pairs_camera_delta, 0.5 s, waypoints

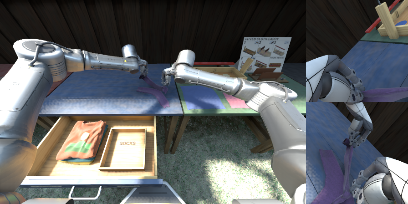R 86 -113 678, -1 69 72, -42 -66 63, 0, tips 20 59 129, 26 64 137, 5 49 129, -11 55 132. L -65 -205 772, 3 63 77, -36 73 -58, 0, tips 18 -49 132, 26 -60 136, 5 -58 134, -12 -53 131. Base. Head 0 45. Camera 1301, 0 -70 -71

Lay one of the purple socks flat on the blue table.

R: position x=+0 y=+0 z=+3 rotation rx=-0.2 ry=+0.0 rz=+0.0 grip=+1 thumb thumb_x=+2 thumb_y=+23 thumb_z=-15 index index_x=-5 index_y=-27 index_z=-12 middle middle_x=+0 middle_y=+0 middle_z=+0 ring ring_x=+0 ring_y=+0 ring_z=+0 | L: position x=+0 y=+0 z=+3 rotation rx=-0.1 ry=+0.0 rz=+0.0 thumb thumb_x=+4 thumb_y=-32 thumb_z=-19 index index_x=-6 index_y=+24 index_z=-12 middle middle_x=+0 middle_y=+10 middle_z=-5 ring ring_x=+0 ring_y=+0 ring_z=+0 | base forward=-48 left=-5 turn_left=+0.0 | head pan=-0.2 tilt=-0.1
